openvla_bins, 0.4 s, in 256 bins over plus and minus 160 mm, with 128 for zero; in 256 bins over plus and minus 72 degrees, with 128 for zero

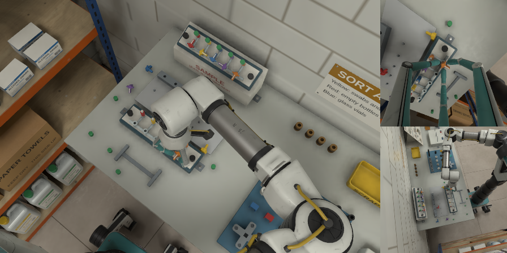R -36 79 994, 0 38 93, -57 76 -31, 23, tips 0 -18 199, 16 9 199, -15 9 199. Base. Camera 1006, 0 -38 -92

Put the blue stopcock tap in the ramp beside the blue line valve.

124 105 105 130 126 121 38 128 127 128 129 129 128 126 129 128 128 128 128
